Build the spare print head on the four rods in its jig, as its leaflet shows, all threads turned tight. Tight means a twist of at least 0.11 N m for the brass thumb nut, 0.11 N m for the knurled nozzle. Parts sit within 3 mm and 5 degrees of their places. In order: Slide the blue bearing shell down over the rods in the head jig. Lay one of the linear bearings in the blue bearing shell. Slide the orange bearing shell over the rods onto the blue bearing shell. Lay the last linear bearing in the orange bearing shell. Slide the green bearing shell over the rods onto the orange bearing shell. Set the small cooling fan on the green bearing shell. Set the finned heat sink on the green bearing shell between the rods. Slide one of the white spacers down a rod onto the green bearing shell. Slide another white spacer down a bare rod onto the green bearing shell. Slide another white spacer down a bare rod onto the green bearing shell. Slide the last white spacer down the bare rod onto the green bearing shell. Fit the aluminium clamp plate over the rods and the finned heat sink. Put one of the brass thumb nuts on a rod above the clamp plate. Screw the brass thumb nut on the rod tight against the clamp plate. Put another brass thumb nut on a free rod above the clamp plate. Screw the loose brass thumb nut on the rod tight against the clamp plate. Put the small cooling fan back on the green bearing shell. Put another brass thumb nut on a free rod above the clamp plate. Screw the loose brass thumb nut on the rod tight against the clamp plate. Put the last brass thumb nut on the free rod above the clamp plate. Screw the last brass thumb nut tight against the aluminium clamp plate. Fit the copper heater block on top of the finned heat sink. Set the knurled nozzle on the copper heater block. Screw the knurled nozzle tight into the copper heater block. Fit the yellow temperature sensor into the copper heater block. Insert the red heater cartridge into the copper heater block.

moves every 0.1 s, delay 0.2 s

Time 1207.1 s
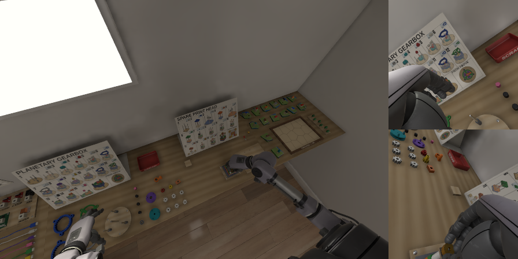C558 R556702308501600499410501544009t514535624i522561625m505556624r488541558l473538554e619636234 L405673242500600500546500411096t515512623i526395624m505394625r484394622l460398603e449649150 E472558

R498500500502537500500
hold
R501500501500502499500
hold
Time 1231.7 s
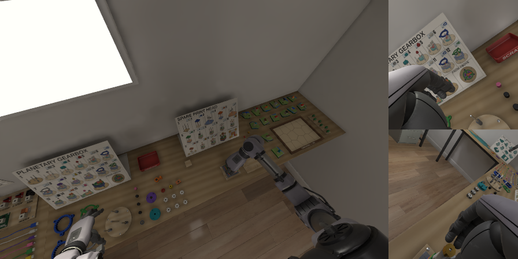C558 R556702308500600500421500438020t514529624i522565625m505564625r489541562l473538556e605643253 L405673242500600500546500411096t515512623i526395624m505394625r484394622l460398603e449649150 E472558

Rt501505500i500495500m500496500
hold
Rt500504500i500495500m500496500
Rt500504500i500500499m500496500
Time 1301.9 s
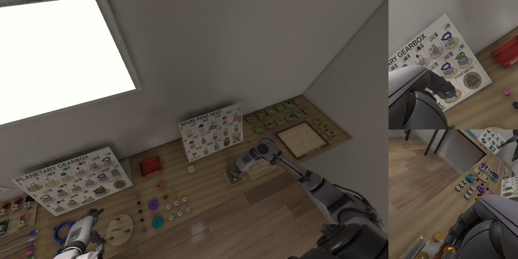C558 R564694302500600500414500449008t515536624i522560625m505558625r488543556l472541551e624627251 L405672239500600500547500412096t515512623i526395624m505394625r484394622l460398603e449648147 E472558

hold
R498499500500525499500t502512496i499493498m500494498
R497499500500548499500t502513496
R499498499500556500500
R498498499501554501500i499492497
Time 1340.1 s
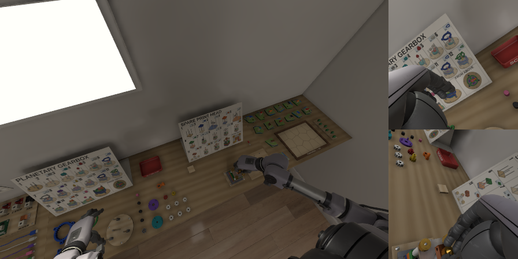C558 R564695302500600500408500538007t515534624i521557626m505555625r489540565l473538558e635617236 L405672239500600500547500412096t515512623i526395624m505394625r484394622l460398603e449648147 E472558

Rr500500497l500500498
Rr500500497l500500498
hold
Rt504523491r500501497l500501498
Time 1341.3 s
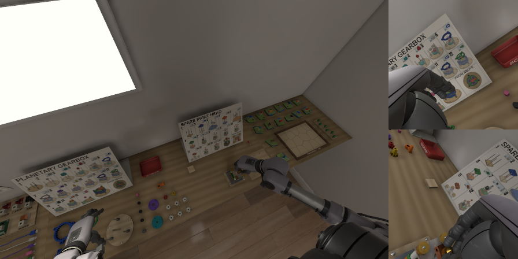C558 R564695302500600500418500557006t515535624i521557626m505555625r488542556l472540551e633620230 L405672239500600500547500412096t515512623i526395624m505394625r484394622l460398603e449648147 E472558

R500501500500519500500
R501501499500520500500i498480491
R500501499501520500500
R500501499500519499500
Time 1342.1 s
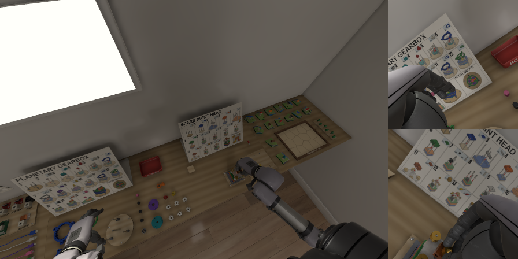C558 R564695302500600500462500592006t514535624i521557626m505555625r488543556l472540551e617634212 L405672239500600500547500412096t515512623i526395624m505394625r484394622l460398603e449648147 E472558

R500501500500519499500
R500501500500520500500
R500501500500520500500
R500501500500519499500t507532485
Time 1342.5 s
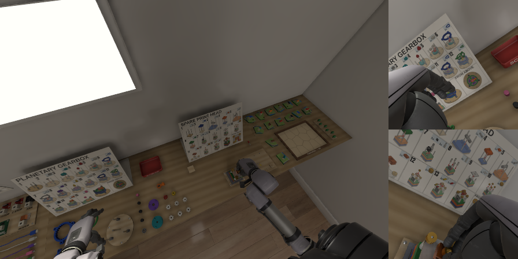C558 R564695302500600500489500599006t514535624i521557626m505555625r488543556l472540551e605641206 L405672239500600500547500412096t515512623i526395624m505394625r484394622l460398603e449648147 E472558

R500501500500519499500
R500501500500519500500
R500501500500519500500
R500501500500518499500
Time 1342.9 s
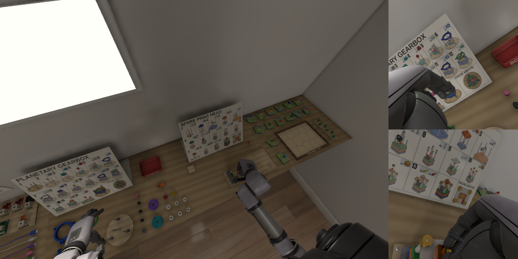C558 R564695302500600500517500598006t514535624i521557626m505555625r488543556l472540551e593645203 L405672239500600500547500412096t515512623i526395624m505394625r484394622l460398603e449648147 E472558

R500501500500513499500
hold
hold
hold
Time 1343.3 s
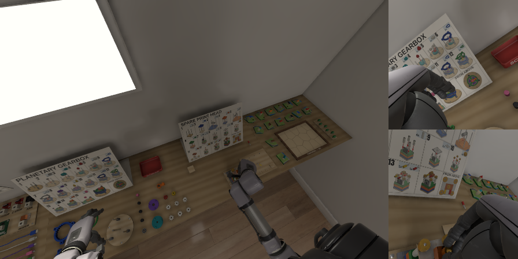C558 R564695302500600500538500592006t514535624i521557626m505555625r488543556l472540551e583648202 L405672239500600500547500412096t515512623i526395624m505394625r484394622l460398603e449648147 E472558

Rt506526489i499484493m500489494
Rt502510497i499494498m500496498
Rt499500500i500501500m500501500
Rt500499500
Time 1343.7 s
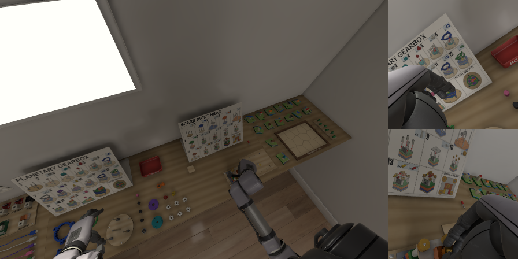C558 R564695302500600500538500592006t514535624i521557626m505555625r488543556l472540551e583648202 L405672239500600500547500412096t515512623i526395624m505394625r484394622l460398603e449648147 E472558

Rm500501500
Rt500500499i500500499
Rt500498500i500502500m500503500
Rt500494500i501507500m500508500r500499502l500499502
Ri501508499m500508499r500498506l500499504
Rt501497500i500504499m500505500r500498508l500499504
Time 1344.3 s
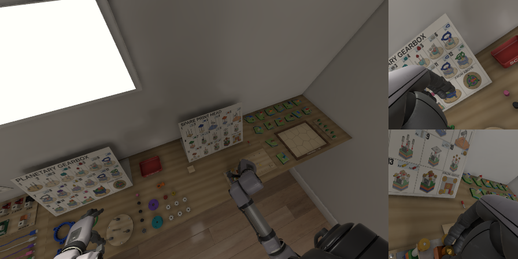C558 R564695302500600500538500592012t514532624i522560626m505558625r488543556l472540551e583648202 L405672239500600500547500412096t515512623i526395624m505394625r484394622l460398603e449648147 E472558

Rt501501500i500500499m500501500l500499505
Ri500499500r500499504l500499504
Ri500499500l500499503
Rr500500502
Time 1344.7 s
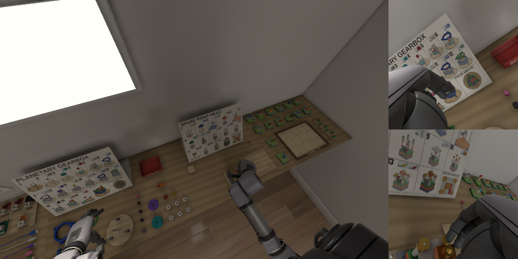C558 R564695302500600500538500592023t515527624i522566625m505565625r489540563l473539556e583648202 L405672239500600500547500412096t515512623i526395624m505394625r484394622l460398603e449648147 E472558

Rl500500501
R500500500500498500500l500500501
R500499499500480500500
R499498499500460500500
R501498499500449500500
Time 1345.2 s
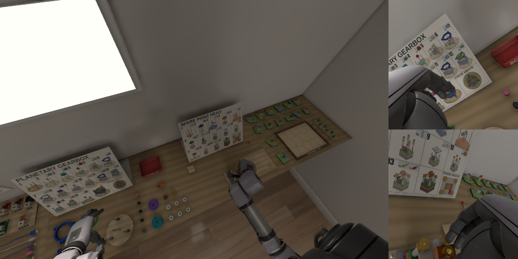C558 R564695302500600500537500593021t515529624i522565625m505565625r489540566l473538559e583648202 L405672239500600500547500412096t515512623i526395624m505394625r484394622l460398603e449648147 E472558

R501499500500446501500
R501499500499447501500
R501499500499446501500
R500500500500446501500
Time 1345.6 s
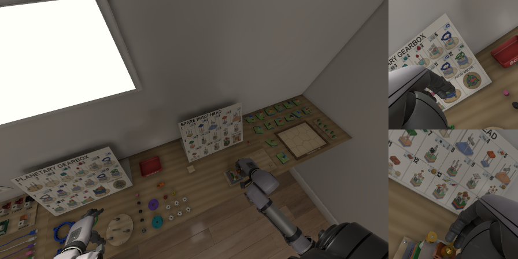C558 R564695302501600500472500596021t515529624i522565625m505565625r489540566l473538560e610638208 L405672239500600500547500412096t515512623i526395624m505394625r484394622l460398603e449648147 E472558

R500502500500449501500
R500501500499466501500
R500499501499486501500
hold
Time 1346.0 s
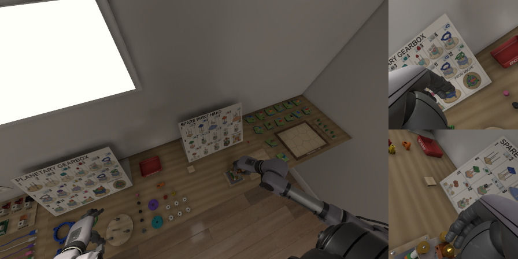C558 R564695302501600501413501549021t515529624i522565625m505565625r489540566l473538560e633620231 L405672239500600500547500412096t515512623i526395624m505394625r484394622l460398603e449648147 E472558

hold
hold
R500501500
hold
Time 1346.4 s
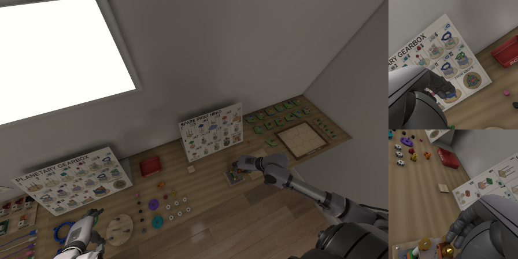C558 R564695302500600500407500538021t515529624i522565625m505565625r489540566l473538560e635617236 L405672239500600500547500412096t515512623i526395624m505394625r484394622l460398603e449648147 E472558

R500501499
hold
hold
hold
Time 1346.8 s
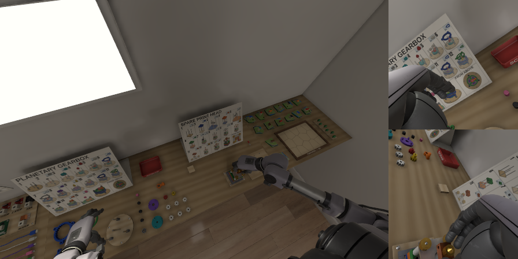C558 R564695302500600500407500538021t515529624i522565625m505565625r489540566l473538560e635618236 L405672239500600500547500412096t515512623i526395624m505394625r484394622l460398603e449648147 E472558

Rt500502500i500498500m500497500
Rt500504500i500496500m500496500
Rm500496500
Rt500503500i500496500m500495500
Rt500503500i500501500m500495500
Rt500503500m500501500
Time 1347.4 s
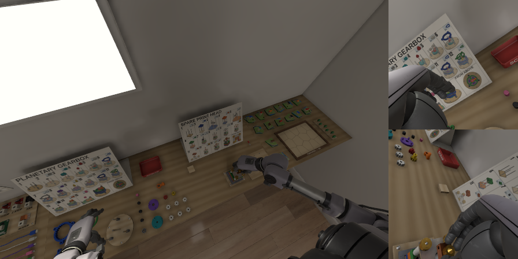C558 R564695302500600500407500538014t515532624i522562625m505561625r489540566l473538560e635618236 L405672239500600500547500412096t515512623i526395624m505394625r484394622l460398603e449648147 E472558

Rt500506498i500497499m500497498r500500499l500500499
Rt501517494i499490497m500491495r500500497l500500497
Rt503527488i499484495m500485493
Rm500488495r500500497l500500498
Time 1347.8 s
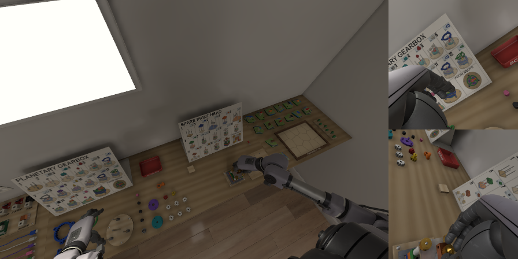C558 R564695302500600500407500538010t515535624i522561625m505560625r489540565l473538559e635617236 L405672239500600500547500412096t515512623i526395624m505394625r484394622l460398603e449648147 E472558

Rt503518493i499489496m500493497r500500497l500500498
Ri499488496r500500497l500500498
Rt503519492m500492496r500500497l500500498
Rt503522491i499486495m500490496r500501497l500501498
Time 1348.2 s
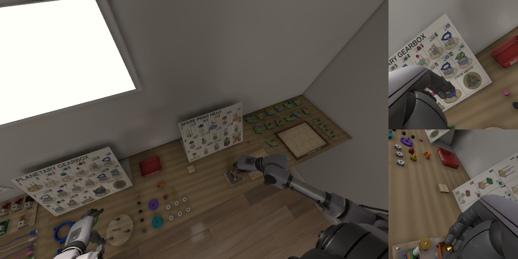C558 R564695302500600500407500538006t515537623i522561625m505556624r489540561l473538556e635617236 L405672239500600500547500412096t515512623i526395624m505394625r484394622l460398603e449648147 E472558

Ri499485495r500501497l500501498
Rt503523490m500490495l500501498
Ri499485494m500490495r500501498l500501498
R500501500500504500500t503524490i499484494m500489495
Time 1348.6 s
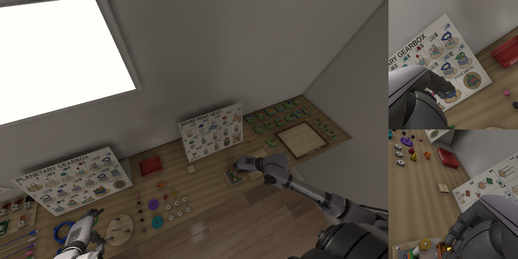C558 R564695302500600500407500538006t515537623i522560625m505556625r488541557l473539553e635617236 L405672239500600500547500412096t515512623i526395624m505394625r484394622l460398603e449648147 E472558

R500501500500512500500t504525489r500501499l500501499
R500501499500518500500t504526489
R500501499500520500500t505529486i499482493m500487493r500501500
R500501499500520500500
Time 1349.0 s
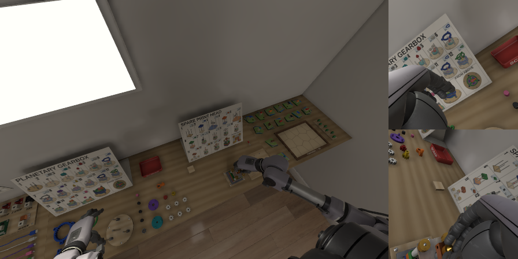C558 R564695302500600500412500548006t515537623i522560625m505556625r488542556l472540551e634619233 L405672239500600500547500412096t515512623i526395624m505394625r484394622l460398603e449648147 E472558

R499501500500519500500
R499501500500519500500
R500501500500520500500
R500501499500520500500
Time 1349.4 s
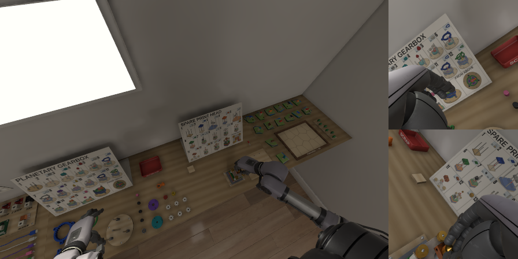C558 R564695302500600500427500568006t514537623i522560625m505556625r488543556l472540551e629625224 L405672239500600500547500412096t515512623i526395624m505394625r484394622l460398603e449648147 E472558

R500501500500520499500
R500501500500519499500
R499501500500520500500
R500501500500517500500
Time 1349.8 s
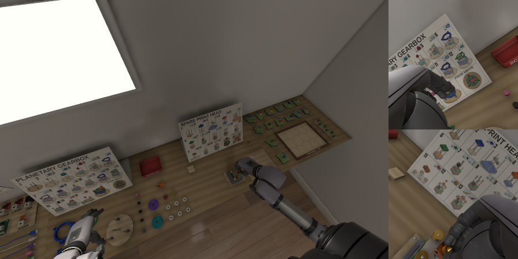C558 R564695302500600500452500588006t513537623i522559625m505556625r488543556l472540551e621632214 L405672239500600500547500412096t515512623i526395624m505394625r484394622l460398603e449648147 E472558

R500501500500512500500
R500501500500508500500t508529486
R500500500500497500500
hold
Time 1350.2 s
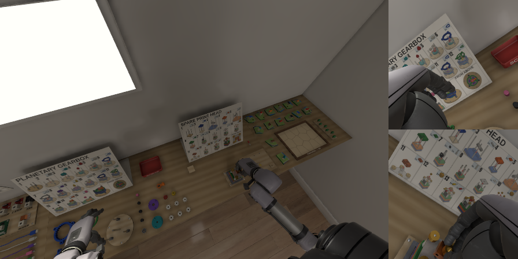C558 R564695302499600500471500596006t513537623i522559625m505556625r488543556l472540551e612637208 L405672239500600500547500412096t515512623i526395624m505394625r484394622l460398603e449648147 E472558

R501500501500498500500
hold
hold
Rt504518493i499489496m500492496
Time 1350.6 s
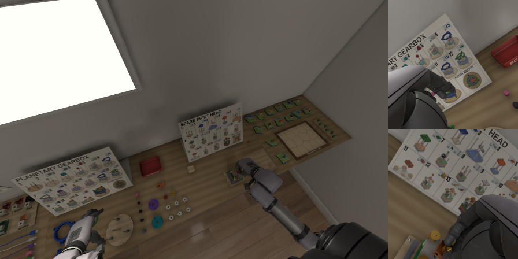C558 R564695302499600500468500595006t514537623i522559625m505556625r488543556l472540551e613637209 L405672239500600500547500412096t515512623i526395624m505394625r484394622l460398603e449648147 E472558

Rt501503499i500498499m500499499
R500500500t500499500i500501500m500501500
hold
Ri500501500m500501500
Rt500500499m500501500
Rt500497500i500504500m500504500
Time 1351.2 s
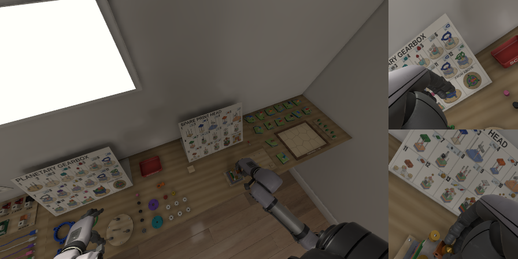C558 R564695302500600500468500595010t514534624i522562626m505557625r488543556l472540551e613637209 L405672239500600500547500412096t515512623i526395624m505394625r484394622l460398603e449648147 E472558

Rt501494500i500505500m500508500r500498504l500499503
Rt501495501i500503500r500497506l500499504
Ri500500499m500503500r500497507l500499505
Ri500499500r500499505l500499504
Ri500499500r500500504l500499504
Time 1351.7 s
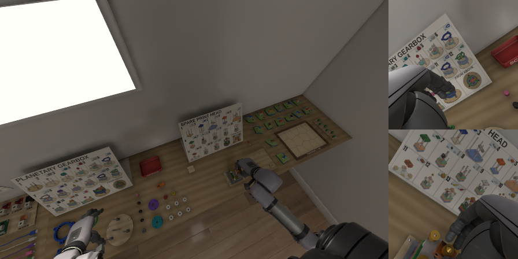C558 R564695302499600500468500595021t515530624i522566626m505564625r488541560l473539554e613637209 L405672239500600500547500412096t515512623i526395624m505394625r484394622l460398603e449648147 E472558

hold
hold
R500499500500476500500
R499499500500453500500
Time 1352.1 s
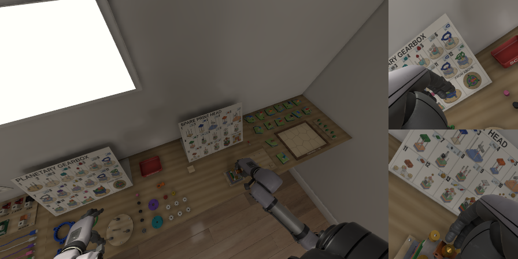C558 R564695302499600500468500595021t515528624i522565625m505565625r489540565l473538559e613637209 L405672239500600500547500412096t515512623i526395624m505394625r484394622l460398603e449648147 E472558

R502499502500446500500
R500501500499448501500
R500501500500465501500
R500499501500486501500
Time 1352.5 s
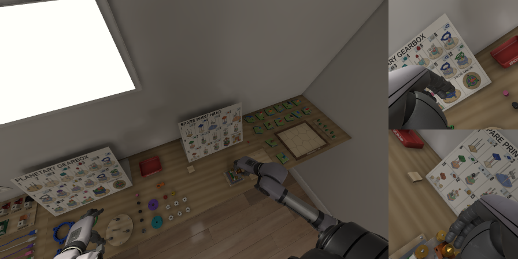C558 R564695302500600500424501565021t515528624i522565625m505565625r489540566l473538559e629624225 L405672239500600500547500412096t515512623i526395624m505394625r484394622l460398603e449648147 E472558

hold
hold
hold
Rt500502500i500497500m500498500
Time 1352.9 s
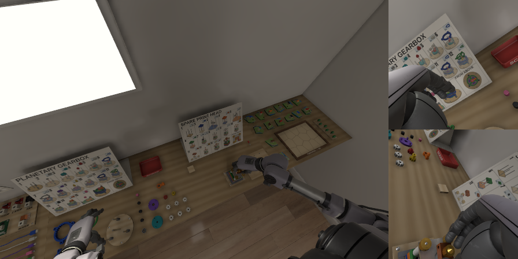C558 R564695302500600500408500539021t515528624i522565625m505565625r489540566l473538559e634618236 L405672239500600500547500412096t515512623i526395624m505394625r484394622l460398603e449648147 E472558

Rt500504500i500495500m500496500
Rt500504500i500495500m500496500
Rt500504500i500495500m500496500
Rt500499500i500500499m500496501
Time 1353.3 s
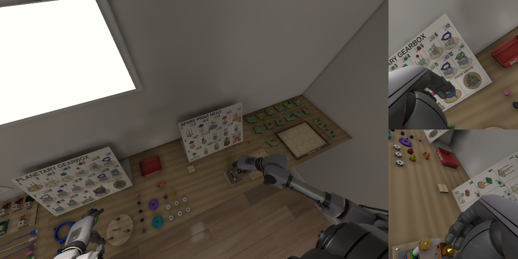C558 R564695302500600500408500539016t515531624i522562626m505562625r489540566l473538559e635618236 L405672239500600500547500412096t515512623i526395624m505394625r484394622l460398603e449648147 E472558

Rm500496500
Ri500501500m500495500
Rm500495500
Rt501505499i500499500m500499499
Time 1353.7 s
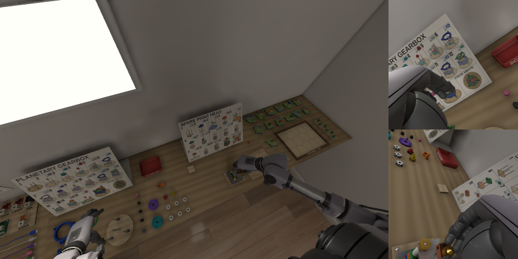C558 R564695302500600500408500539014t515530624i522561625m505557625r489540566l473538559e635618236 L405672239500600500547500412096t515512623i526395624m505394625r484394622l460398603e449648147 E472558

R501501499t502518495i499493497m500494496r500500498l500500499
Rt503528489i499487495m500489493r500500497l500500497
Rt503527488i499485494m500489494r500500497
Rt503523490i499485494r500500497l500500498
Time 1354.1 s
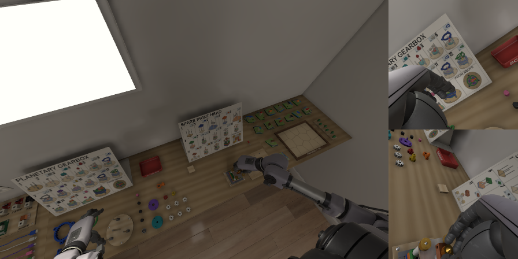C558 R564695302500600500408500539008t515535624i522562625m505554624r489540565l473538559e635618236 L405672239500600500547500412096t515512623i526395624m505394625r484394622l460398603e449648147 E472558

Rt502517493i499485494m500499500r500500497l500500498
Rm500504503r500500497l500500498
Rr500501497l500500498
Rt503520491i499483493m500503502r500501497l500501498
